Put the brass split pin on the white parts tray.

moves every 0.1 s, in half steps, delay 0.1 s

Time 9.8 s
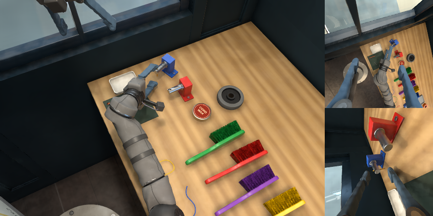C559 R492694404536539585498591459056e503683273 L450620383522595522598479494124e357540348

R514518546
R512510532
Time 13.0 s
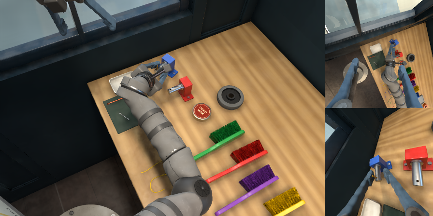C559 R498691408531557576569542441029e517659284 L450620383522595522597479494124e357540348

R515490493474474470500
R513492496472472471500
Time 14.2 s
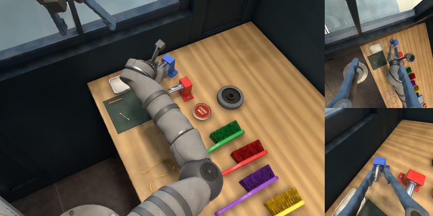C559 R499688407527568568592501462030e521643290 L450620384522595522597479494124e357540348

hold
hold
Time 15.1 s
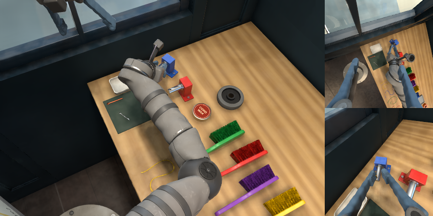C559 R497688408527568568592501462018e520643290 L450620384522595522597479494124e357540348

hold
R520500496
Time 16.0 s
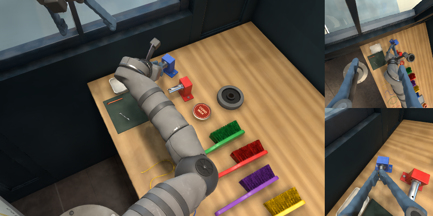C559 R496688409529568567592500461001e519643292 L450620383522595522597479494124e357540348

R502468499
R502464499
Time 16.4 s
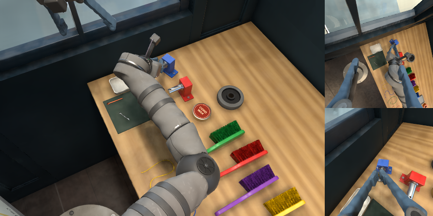C559 R496683409528568567592500461001e519641293 L450620383522595522598479494124e357540348

R483468499500504500500
R464480499500510500500
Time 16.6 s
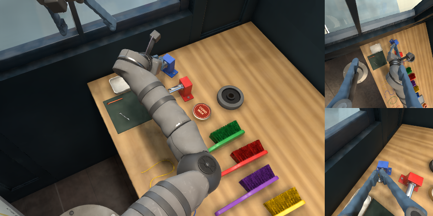C559 R496680409529568567592500461001e520639293 L450620383522595522598479494124e357540347

R435500499500514500500
R416516499500516500500
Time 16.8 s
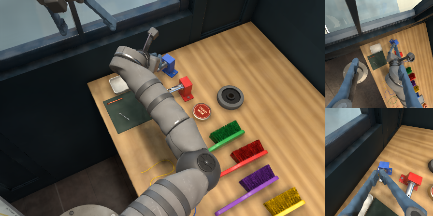C559 R493677409530568567591500459001e518639295 L450620383522595522597479494124e357540347

R405532498500516500500
R407542497500516500500
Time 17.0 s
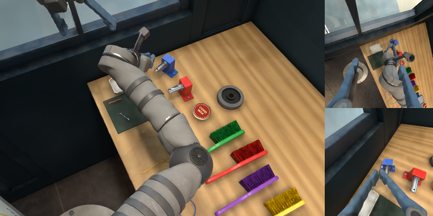C559 R487678409533568565589500455001e514640299 L450620383522595522598479494124e357540347

R420546498500514500500
R436548497500512500500
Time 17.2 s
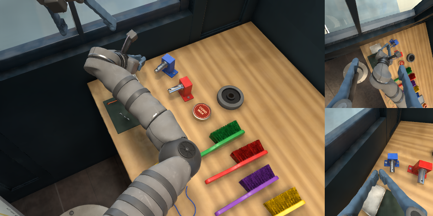C559 R478682409536568564587500451001e508642303 L450620383522595522598479494124e357540347

R458544498500510500500
R472536498
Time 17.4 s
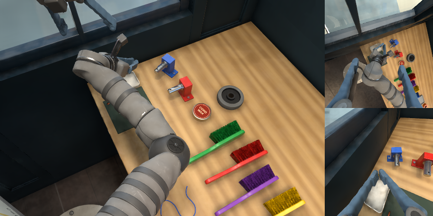C559 R472686408538568562585500447001e502645305 L450620383522595522598479494124e357540347

R485522500
R494510500
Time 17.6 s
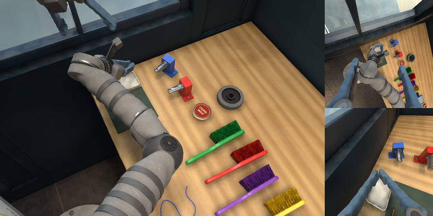C559 R469689408540568561584500445001e499647306 L450620383522595522598479494124e357540347

hold
hold
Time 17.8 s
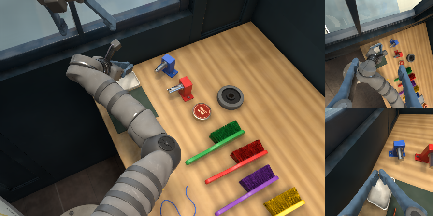C559 R468690408540568561584500445001e498647307 L450620383522595522598479494124e357540347

hold
R500512500502500499500
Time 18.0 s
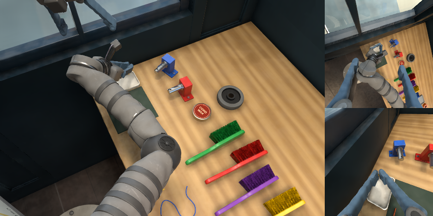C559 R468691408540568561584500445001e498647306 L450620383522595522598479494124e357540347

R502524499503502497500
R498530494505502496500
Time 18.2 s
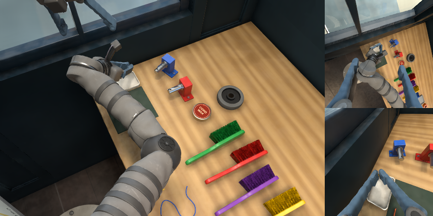C559 R468692408540568561584500445001e498648306 L450620383522595522597479494124e357540347

R493526490505500496500
R488520481
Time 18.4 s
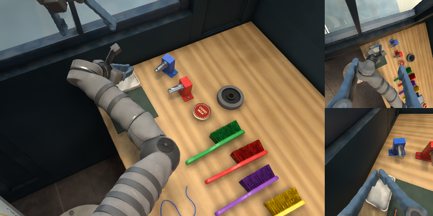C559 R468694408541567562583500445001e498649306 L450620383522595522597479494124e357540347

R484516476
R480518470
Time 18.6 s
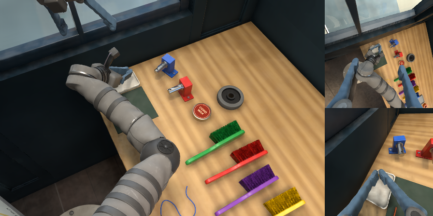C559 R467696406542566563583500445001e498651305 L450620383522595522597479494124e357540347

R480522470498500501500
R481526472496500501500
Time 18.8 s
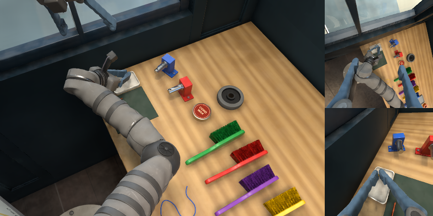C559 R465697404542565563583500445001e498652304 L450620383522595522597479494124e357540347

R487532477
R491534484495500504500
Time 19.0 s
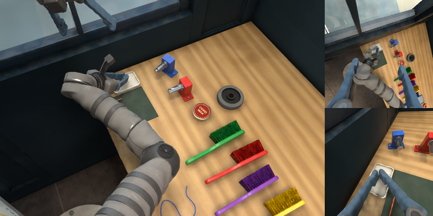C559 R464699401541566563584500445001e498654304 L450620383522595522597479494124e357540347

R493524490
R496514493
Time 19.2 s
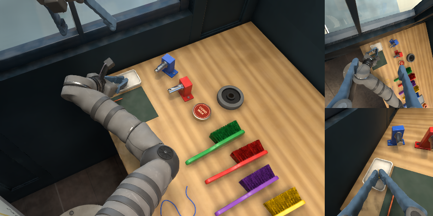C559 R463702400541567562584500445001e498655303 L450620383522595522597479494124e357540347

R497506497498500501500
R499502498
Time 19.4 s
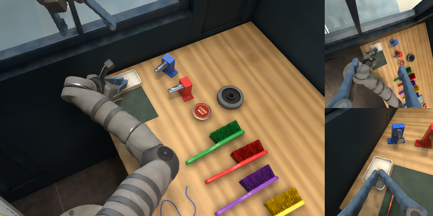C559 R463703399540568562584500445001e498656303 L450620383522595522597479494124e357540347

hold
hold
R500500500500500500510
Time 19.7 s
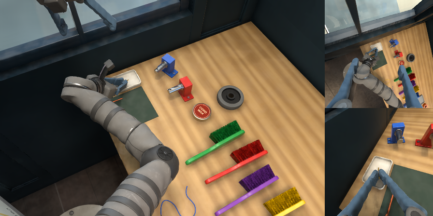C559 R463703399540568561584500445001e498656303 L450620383522595522597479494124e357540347

R500500500500500500508
hold
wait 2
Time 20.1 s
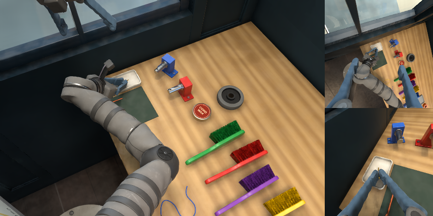C559 R463703399540568561584500445005e498656303 L450620383522595522597479494124e357540347

hold
R500494500
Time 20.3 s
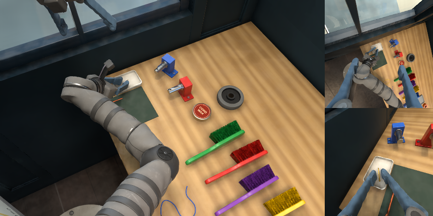C559 R463703399540568561584500445014e498656303 L450620383522595522597479494124e357540347

R499482498
R500464494
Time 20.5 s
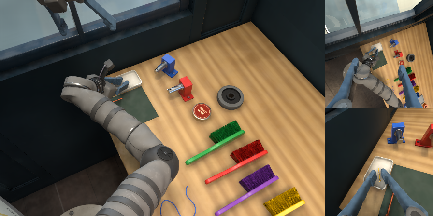C559 R463702399540568561584500445014e498656303 L450620383522595522598479494124e357540347

R500444485
R499428475500500500526e519478500
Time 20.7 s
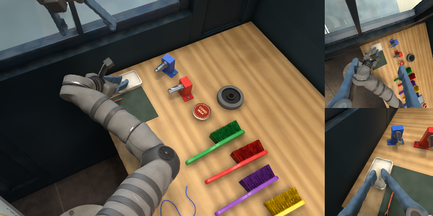C559 R462699398540568561584500445014e498655303 L450620383522595522597479494124e357540347

R498422461e522478497
R498428453
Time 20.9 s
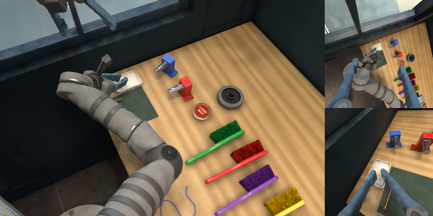C559 R462693396540568562584500445014e500654303 L450620383522595522597479494124e357540347

R498442453
R499460463
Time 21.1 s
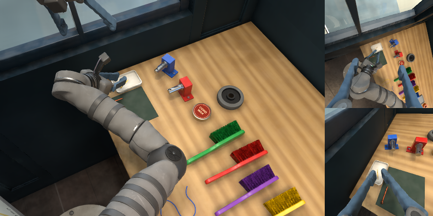C559 R462686392540568562584500446025e502652302 L450620383522595522597479494124e357540347

R500478479
R500492492
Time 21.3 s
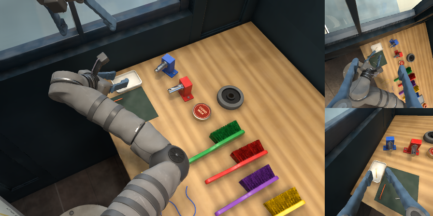C559 R462683388540568562584500446040e504652301 L450620383522595522597479494124e357540347

hold
hold
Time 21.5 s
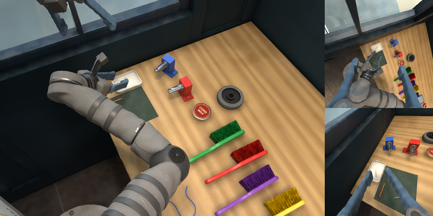C559 R462682388540568562584500445040e504652301 L450620383522595522597479494124e357540347

hold
hold
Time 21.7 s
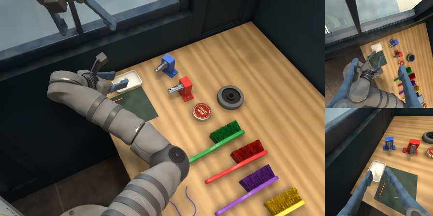C559 R462682388540568561584500445040e504652301 L450620383522595522597479494124e357540347

hold
hold
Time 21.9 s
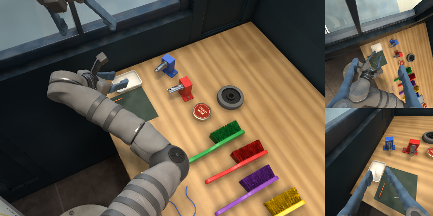C559 R462682388540568561584500445040e504652301 L450620383522595522597479494124e357540347

hold
hold
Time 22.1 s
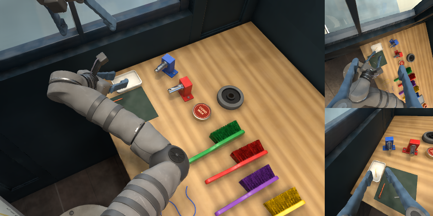C559 R462682388540568561584500445040e504652301 L450620383522595522597479494124e357540347

done
